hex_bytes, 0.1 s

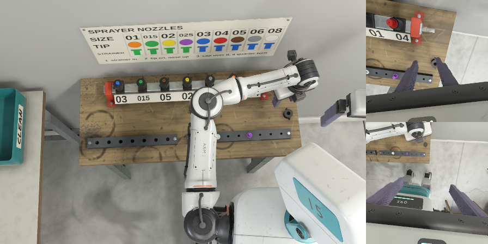R 394 905 230, 0 100 0, 100 0 -6, 128. L 332 1302 410, -1 100 0, 94 1 34, 50. Base. Camera 1399, -1 97 25, 100 1 0

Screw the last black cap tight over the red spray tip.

80080080080080080000078884F89C7EE7FA7AC9C7800800800
